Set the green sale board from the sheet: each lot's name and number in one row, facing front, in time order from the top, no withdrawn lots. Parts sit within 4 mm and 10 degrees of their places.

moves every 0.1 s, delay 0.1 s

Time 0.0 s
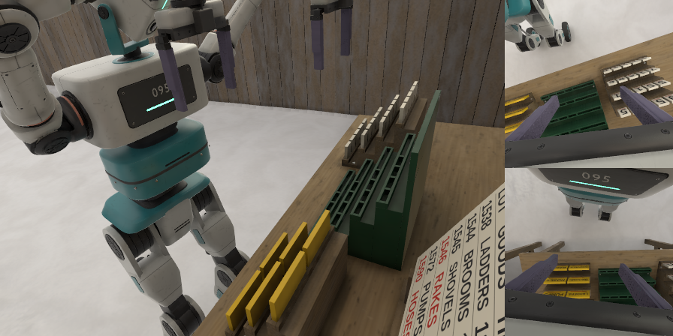C531 R467554418500600500566500575128e411501371 L544560479500600500566500575128e504508541

hold
B505500501
B519500504
B534500507
B543500509
B542501509
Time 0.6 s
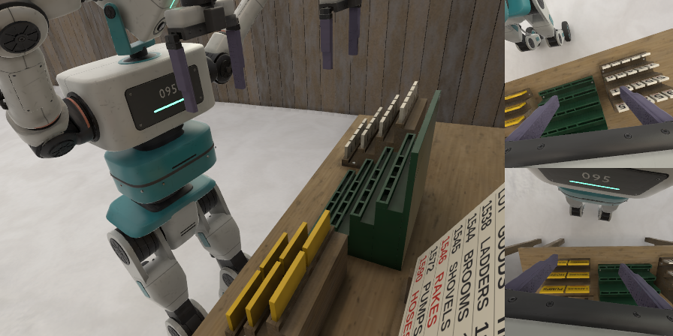C531 R478554411500600500565500576128e422501363 L554560473500600500565500576128e512508534

B532501507
B515500504
hold
hold
hold
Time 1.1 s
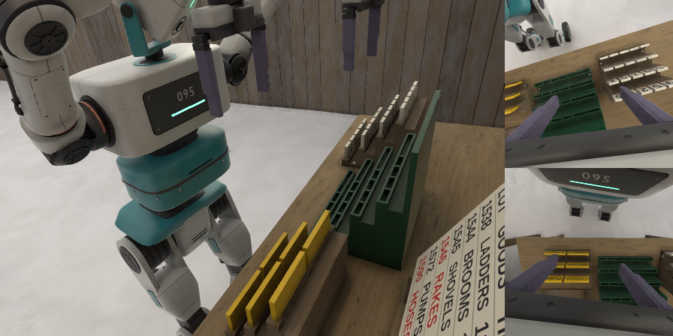C531 R484554407500600500563500577128e430501357 L559560470500600500564500577128e518508530

hold
hold
hold
R496500494500501500500
R493500486500502500500
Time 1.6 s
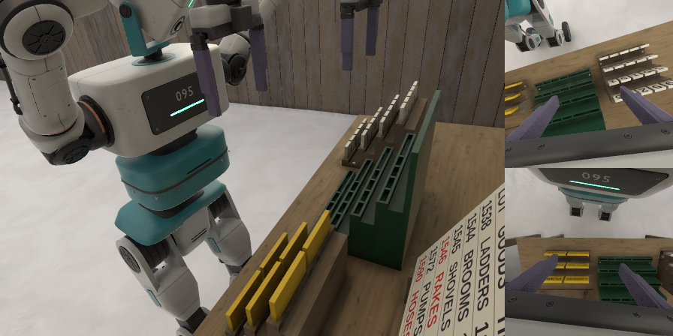C531 R484554406500600500564500577128e429501357 L560560470500600500564500577128e518508530

R487500474500504500500
R482500464500506500500
R479500457500508500500e468507475
R477500454500509500500e464508477
R476500454500509500500e464511478
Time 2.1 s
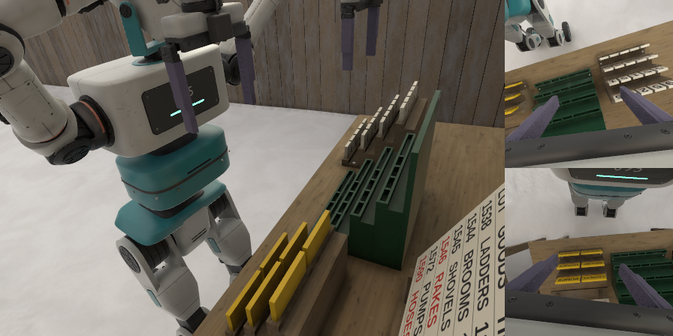C531 R473554384501600500574499567128e414505344 L560560470500600500564500577128e518508530

R476500454500509501500e466513480
R476500453499509501500
R476500453499509500500
R476500453499509501500e468514488
R476500453499510501500e467508495
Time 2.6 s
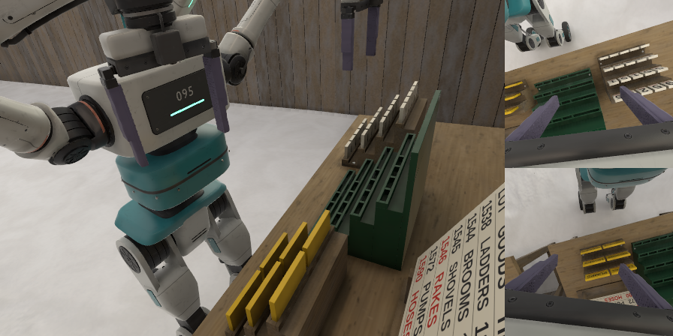C531 R460555358500600500585500553128e396514335 L560560470500600500564500577128e518508530

R477499453499510500500e467504500
R477499454500509500500e470506500
R476499454500509500500e476510498
R477500454499509501500e481512496
R480500459499507501500e485509498
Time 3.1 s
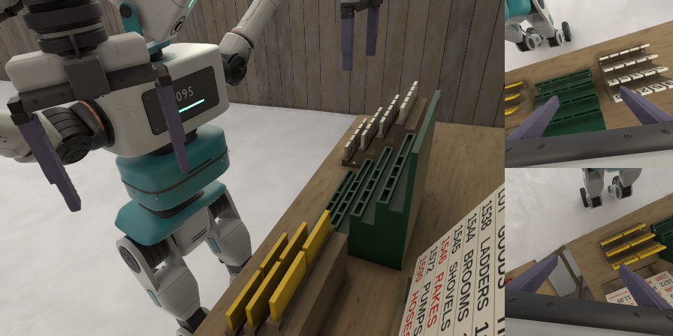C531 R448554332500600501593499538128e381519333 L560560470500600500564500577128e518508530

R484500467499506500500e487502502
R489500477499504500500e491500503
R493500486499502500500
R496500493
hold
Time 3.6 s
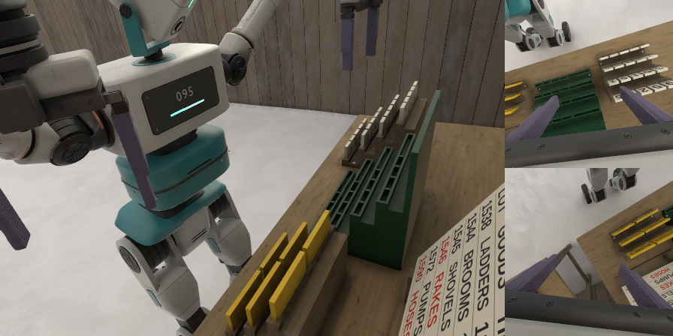C531 R443555323500600500594500533128e376520333 L560560470500600500564500577128e518508530

hold
hold
hold
hold
L500501501
L501502504499499500500
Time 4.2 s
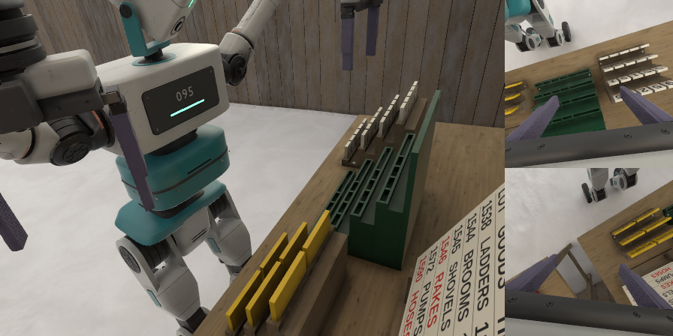C531 R443554323500600500594500533128e376520333 L560560470500600500563500577128e518508530

L503505507498498500500
L504508510497498501500
L504511512496497501500e499512515
L504514514495496502500e498515518
L503518514495496502500e500521520
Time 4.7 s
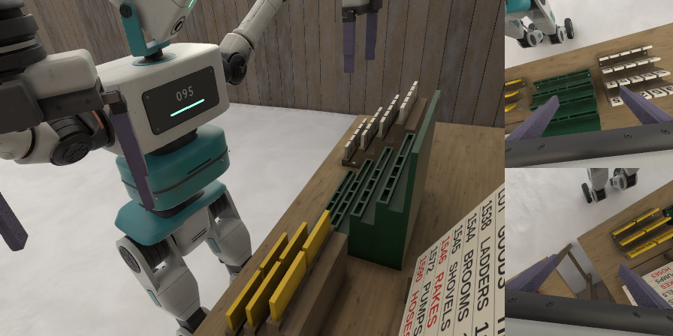C531 R443554323500600500594500533128e376520333 L562566476498600492559507581128e517515538

L503523513494497503500e501527521
L502527510493498503500e501531521
L499531505492499504500e503536519
L496534499491500504500e505540516
L494536491491501505500e508544512
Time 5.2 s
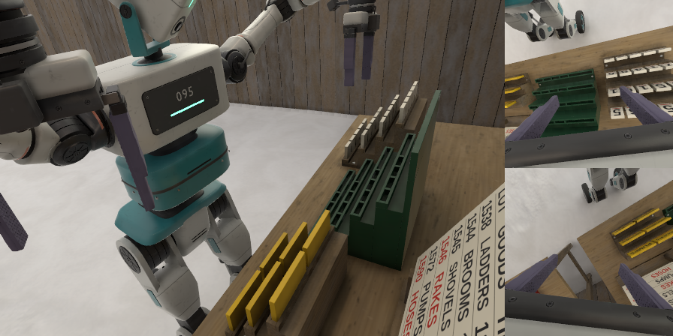C531 R443554323500600500594500533128e376520333 L561581480493597479556522580128e519533549

L490538481491503505500e511546506
L486540472491506505500e513548500
L481538463491508505500
L475534454491510504500e519549485
L470529446491513503500e521545476
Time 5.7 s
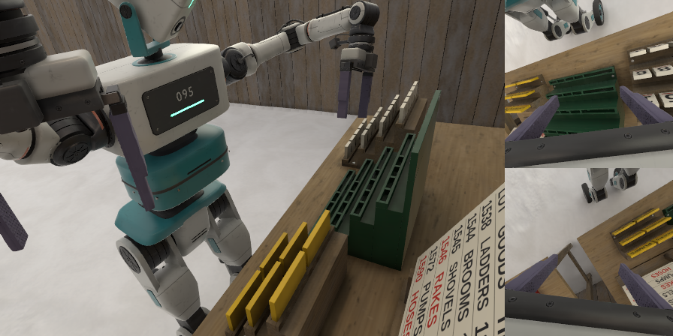C531 R443554323500600500594500533128e376520333 L551603459479590463564542565128e526560547

L464521439491516501500e523539468
L458515436491518500500e523534462
L452509436491519498500e522528457
L448504439492521496500e522521451
L444499444493522494500e521513447
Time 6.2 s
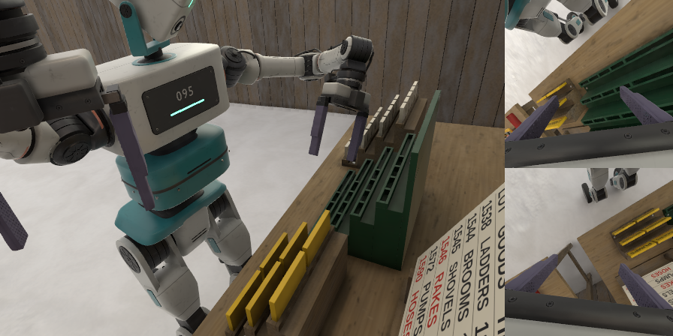C531 R443554323500600500594500533128e376520333 L526609425468586460583546531128e539578524

L441496450493522493500e518505446
L440495458493522492500e515497447
R500500500 L442495467494522490500e512492448
L444496475494522489500e508487449
L448498482495521489500e504484451
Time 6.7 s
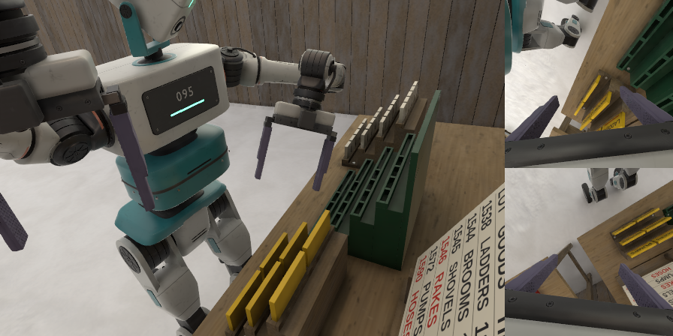C531 R443554323500600500594500533128e376520333 L495607405468588465595529488128e548575494

L453501489496519489500e501482455
L459503494497517489500e499481460
L465504498497516490500e497480466
L471505501498515490500e496480470
L477506503498512491500e495483475
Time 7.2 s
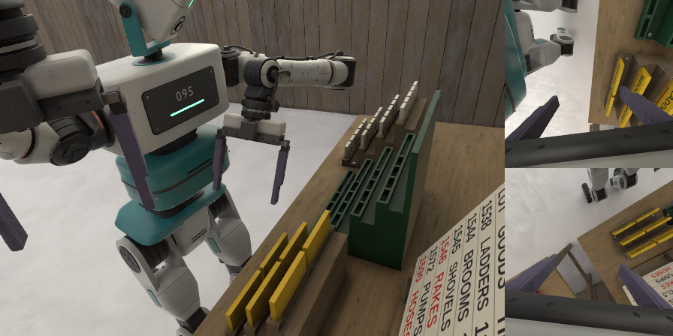C531 R443554323500600500594500533128e376520333 L475609403477593470590508458128e547564472

L482506503498510493500e495484481
L487506503499508494500e495488484
L491504503500506496500e496490488
L495502502500504498500
L498501501
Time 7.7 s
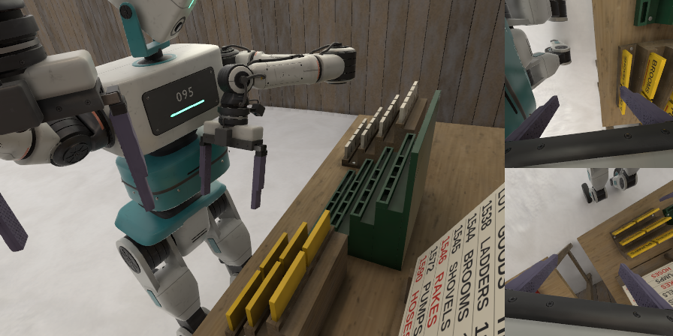C531 R443554323500600500594500533128e377520334 L469611404482594471585500448128e545558464

hold
L500500500500500500500
L500500500
L500500500500500500460
L501501499500500500460
L504502497500500500460
L508504494500500500460
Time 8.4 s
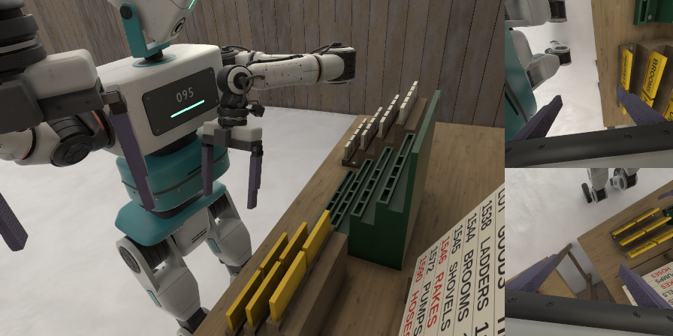C531 R443554323500600500594500533128e377520334 L470612403482594471585500447088e545559464

L511505490500500500460
L516507486500499500460
L520510483500499500460
L523512481500500499465
L524512480
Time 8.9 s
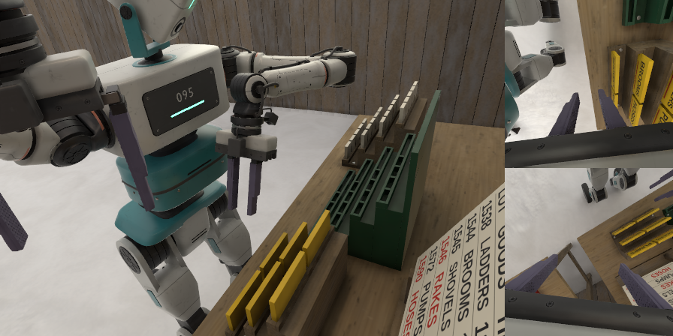C531 R443554323500600500594500533128e377520334 L481617395482594471585500448024e545562467

L524513480
L524515481
L521520483
L516524486
L510526491
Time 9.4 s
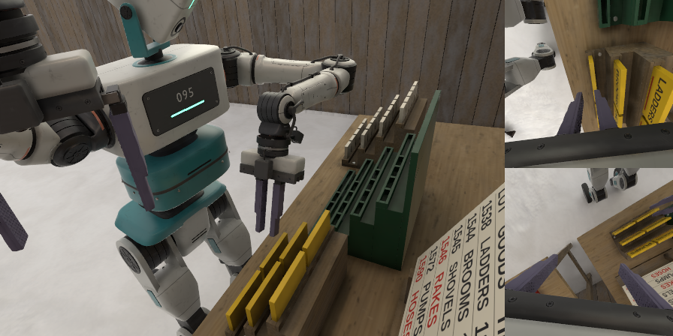C531 R443554323500600500594500533128e377520334 L492628386482594471585500448024e545568468

L505526496e499509502
L502522499
L501518500
L500514500
L500509500
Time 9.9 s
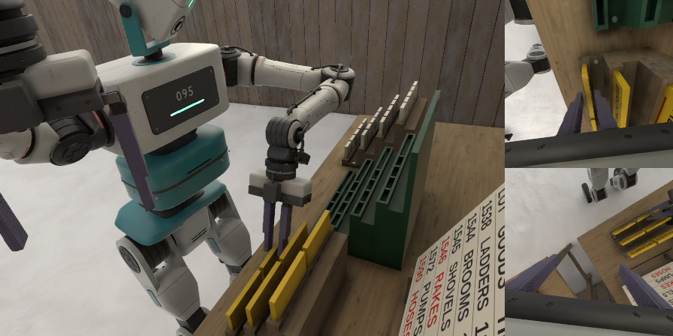C531 R443555323500600500594500533128e376520333 L492638385483594471585500448024e544573468

L500505500
hold
hold
L500500500500500500476
hold
hold
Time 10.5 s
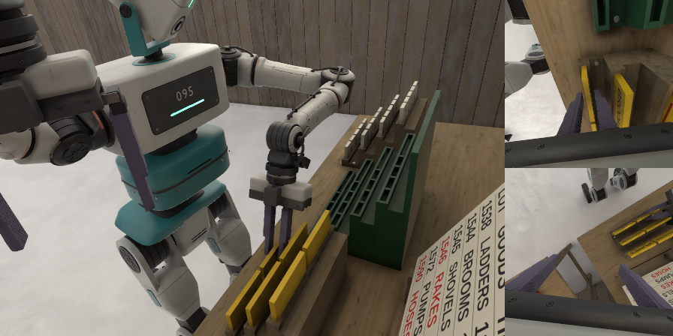C531 R443554323500600500594500533128e376520333 L492639385483594471585500448022e544574469

hold
hold
L500495500
L500488500
L500475500
